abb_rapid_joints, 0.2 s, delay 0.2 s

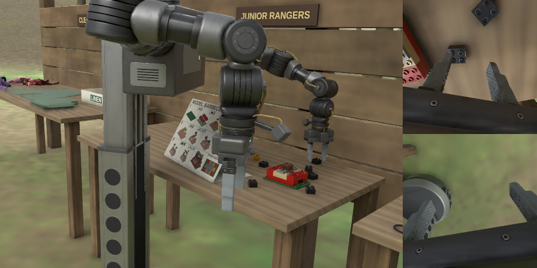R joints 117 79 -126 97 -80 4 108, 396 -595 253, 0 0 -100, 0 -100 0, 110. L joints 74 33 -97 67 -70 -7 64, 577 327 82, 0 0 -100, 87 49 0, 52. Torso joints 805. Base. Camera 516 -1319 541, -25 94 -23, 97 26 3
T_ROB_R: MoveAbsJ [116.8,78.5,-126.3,97.3,-79.6,3.9,107.7], vmax, fine, tool0;
T_ROB_R: g_MoveTo 110.0;
T_ROB_L: MoveAbsJ [73.5,32.8,-97.4,67.5,-69.5,-6.6,63.8], vmax, fine, tool0;
T_ROB_L: g_MoveTo 51.6;
Set_torso [804.7];
Set_base [0.0,0.0,0.0];

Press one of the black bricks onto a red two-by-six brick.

T_ROB_R: MoveAbsJ [116.9,78.6,-126.3,97.4,-79.6,3.9,107.7], vmax, fine, tool0;
T_ROB_L: MoveAbsJ [70.6,29.5,-93.8,67.2,-71.0,-10.4,81.2], vmax, fine, tool0;
